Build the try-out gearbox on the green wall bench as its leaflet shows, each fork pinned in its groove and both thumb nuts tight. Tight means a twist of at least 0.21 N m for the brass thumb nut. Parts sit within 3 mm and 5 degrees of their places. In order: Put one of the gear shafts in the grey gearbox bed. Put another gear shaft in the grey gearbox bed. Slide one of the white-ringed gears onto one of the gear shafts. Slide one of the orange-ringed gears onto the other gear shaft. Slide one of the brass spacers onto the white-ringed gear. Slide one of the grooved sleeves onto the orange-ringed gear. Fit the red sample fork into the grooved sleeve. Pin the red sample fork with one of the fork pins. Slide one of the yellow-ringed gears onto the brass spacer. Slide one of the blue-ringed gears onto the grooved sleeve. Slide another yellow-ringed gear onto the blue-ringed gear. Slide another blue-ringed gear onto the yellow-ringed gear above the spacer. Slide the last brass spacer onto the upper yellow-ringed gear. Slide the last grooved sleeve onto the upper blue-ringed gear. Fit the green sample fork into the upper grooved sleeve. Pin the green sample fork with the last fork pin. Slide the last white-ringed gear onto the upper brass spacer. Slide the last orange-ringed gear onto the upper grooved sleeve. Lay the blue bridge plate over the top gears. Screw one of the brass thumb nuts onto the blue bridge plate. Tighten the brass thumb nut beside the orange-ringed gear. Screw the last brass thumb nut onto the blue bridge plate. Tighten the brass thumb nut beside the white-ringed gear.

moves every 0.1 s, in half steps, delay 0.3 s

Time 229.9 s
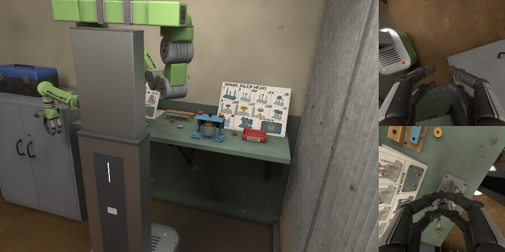C522 R426609639500600500511500401010t518487646i518513646m482505643r482494643e462569575 L309658602500600500420500560023t519520646i518480647m482480647r482519647e378599567

R432516467500516502500
R455530477500510502500
R478530486500506502500
R495520494
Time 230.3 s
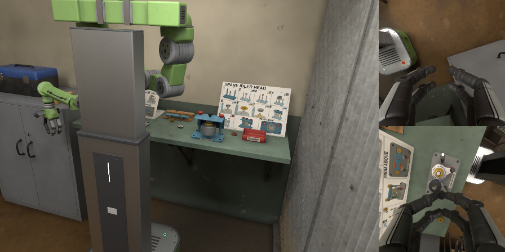C522 R406609630501600500496500400010t518487646i518513646m482505643r482494643e453570574 L309658602500600500420500560023t519520646i518480647m482480647r482519647e379599567

R504510498
R504504498
R502500498
hold
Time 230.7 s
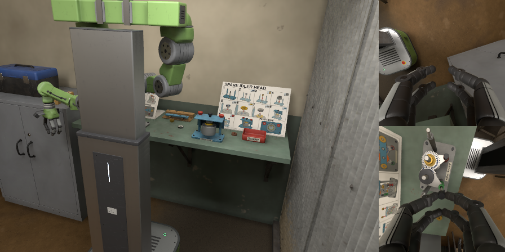C522 R402615628500600500492500400010t518487646i518513646m482505643r482494643e452574573 L309658602500600500420500560023t519520646i518480647m482480647r482519647e379599567

hold
R500504500
R500510500
R502512500
R502510498
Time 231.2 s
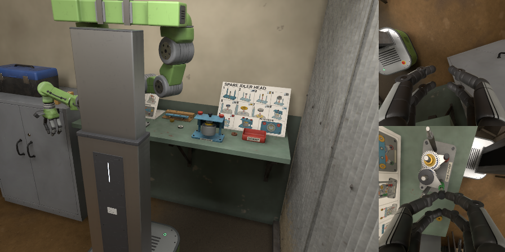C522 R402615628500600500493500400010t518487646i518513646m482505643r482494643e452574573 L309658602500600500420500560023t519520646i518480647m482480647r482519647e378599567

R502508498
R502508496
hold
R502500498
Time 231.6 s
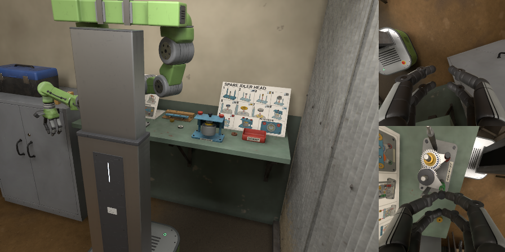C522 R402618629500600500493500400010t518487646i518513646m482505643r482494643e452576573 L309658602500600500420500560023t519520646i518480647m482480647r482519647e379599567

hold
hold
R502504498
R502508500
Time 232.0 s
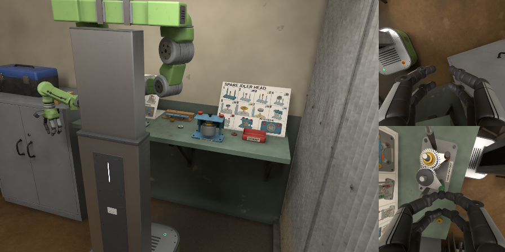C522 R402619629500600500493500400010t518487646i518513646m482505643r482494643e452576573 L309658602500600500420500560023t519520646i518480647m482480647r482519647e379599567

R502508500
R502506498
R504504498i501484493
R504502498i501484493
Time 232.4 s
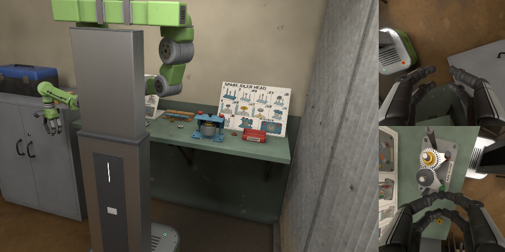C522 R402620629500600500493500400010t518487646i518513646m482505643r482494643e452577573 L309658602500600500420500560023t519520646i518480647m482480647r482519647e379599567

R502500498i501484493
Ri501484493
Ri501484493
Ri501484493
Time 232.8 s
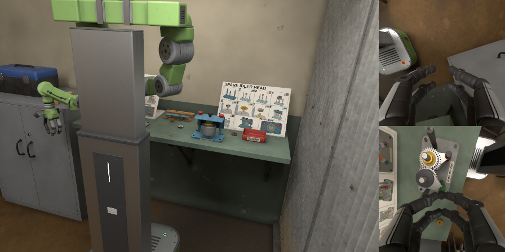C522 R402621629500600500493500400010t518487646i518513646m482505643r482494643e452577573 L309658602500600500420500560023t519520646i518480647m482480647r482519647e379599567

Ri501484493
Ri501484493
Ri501484493
R504498498i501484493
Ri501484493
Ri501484493
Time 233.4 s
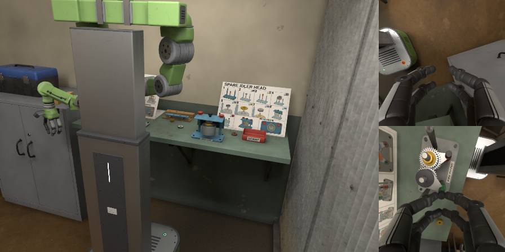C522 R402621629500600500493500400010t518487646i518513646m482505643r482494643e452577573 L309658602500600500420500560023t519520646i518480647m482480647r482519647e379599567

Ri501485493
Ri501485493
Ri501485493
Ri502485493
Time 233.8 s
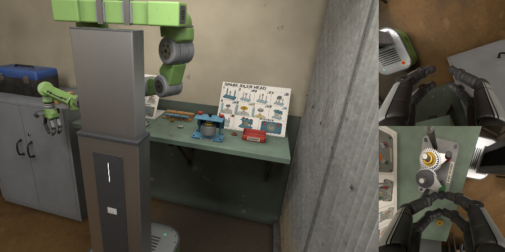C522 R402621629500600500493500400010t518487646i518513646m482505643r482494643e452577573 L309658602500600500420500560023t519520646i518480647m482480647r482519647e379599567

R502502496i502485494
R502506496i502485494
R502508498i502485494
R502506498i502485493
Ri502485493
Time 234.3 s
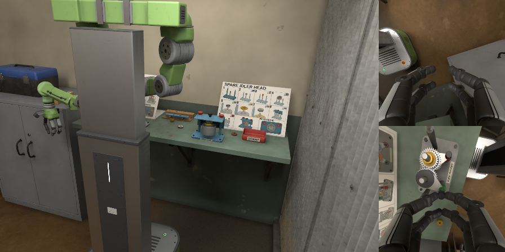C522 R402621629500600500493500400009t518487646i518512646m482505643r482494643e452578573 L309658602500600500420500560023t519520646i518480647m482480647r482519647e379599567

Ri502485493
Ri502485494
Ri502485494
R502500498i502485494
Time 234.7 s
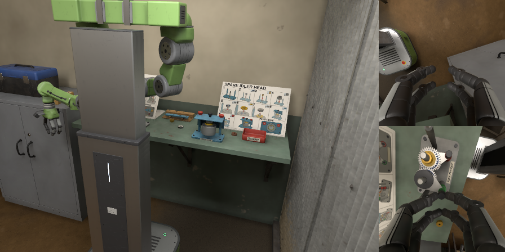C522 R402623629500600500493500400009t518487646i518512646m482505643r482494643e452578573 L309658602500600500420500560023t519520646i518480647m482480647r482519647e379599567

R500506498i502485493
R500512498i502485493
R500514498i502485493
R502512498t500508497i501489496m500493498r500507498
Rt500503499i500496499m500498499r500502499
Rt500499500i500501500m500501500r500499500
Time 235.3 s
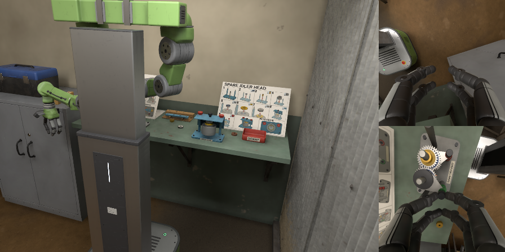C522 R402626629500600500493500400009t518487646i518512646m482505643r482494643e452580573 L309658602500600500420500560023t519520646i518480647m482480647r482519647e379599567

Ri500501500
Rt500498500i500502500m500502500r500498500
Rt500498500i500502500m500502500r500498500
Rt500497500i500503500m500503500r500497500
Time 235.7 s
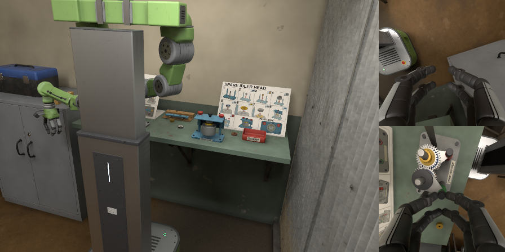C522 R402626629500600500493500400013t518486646i518514646m482507644r482492644e452580573 L309658601500600500420500560023t519520646i518480647m482480647r482519647e379599567

Rt500498500
R500498496m500506501r500495501
Rt500499500m500507502r500494502
Ri500501500m500507502r500494502
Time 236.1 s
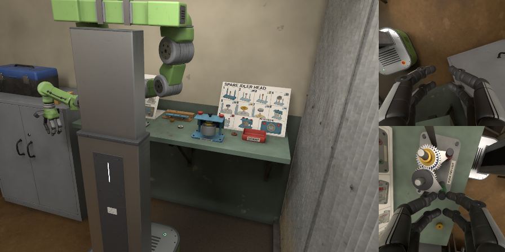C522 R402626629500600500493500400018t518483646i518517646m482509644r482490644e452580573 L309658602500600500420500560023t519520646i518480647m482480647r482519647e379599567

Rm500505502r500495502
hold
hold
R502482498t500497500i500503500m500504500r500496500
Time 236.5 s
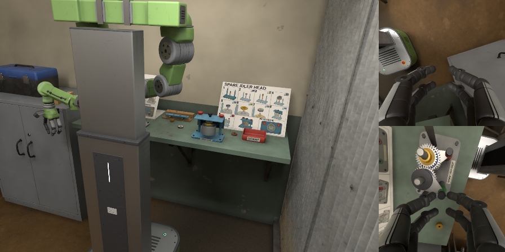C522 R402626629500600500493500400020t518482646i518518646m482516646r482484646e452580573 L309658602500600500420500560023t519520646i518480647m482480647r482519647e379599567

R506464497
R527448493
R551442488500504500500
R579456485500508500500
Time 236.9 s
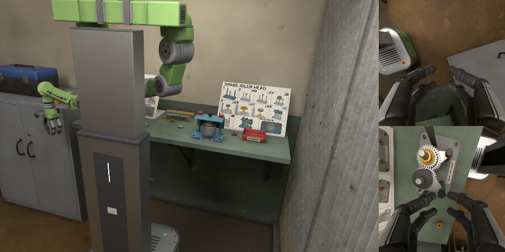C522 R402624629500600500493500400023t518481646i518519646m482519646r482481646e452579573 L309658602500600500420500560023t519520646i518480647m482480647r482519647e379599567

R601476483500510498500
R609490482498510498500
R609496484498508498500
R609506488498510498500
